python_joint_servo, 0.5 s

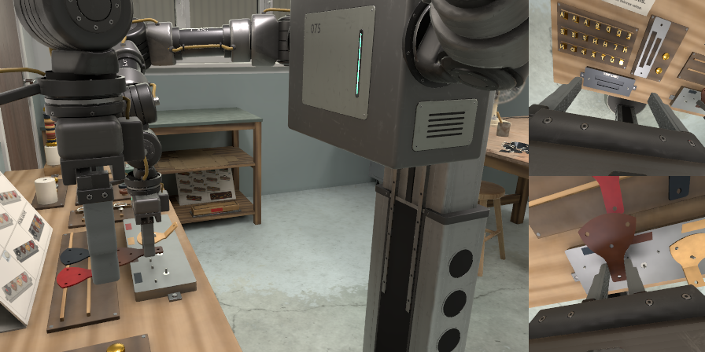R joints 90 22 -118 111 -64 -10 -1, 444 -168 56, 0 0 -100, -4 -100 0, 26. L joints 117 31 -115 101 -75 20 158, 535 249 272, 0 0 -100, 0 -100 0, 110. Torso joints 732. Base. Camera 539 655 450, -38 -88 -29, -92 39 1
right.servo_j([1.577, 0.386, -2.058, 1.945, -1.109, -0.169, -0.010])
right.gripper.move(0.026)
left.servo_j([2.033, 0.533, -2.010, 1.761, -1.307, 0.353, 2.758])
left.gripper.move(0.110)
torso.move(0.732)
base.move(0.000, 0.000, 0.000)

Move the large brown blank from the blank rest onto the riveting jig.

right.servo_j([1.542, 0.506, -2.107, 2.160, -1.109, -0.314, 0.058])
right.gripper.move(0.000)
left.servo_j([2.031, 0.534, -2.011, 1.761, -1.305, 0.350, 2.757])
torso.move(0.734)
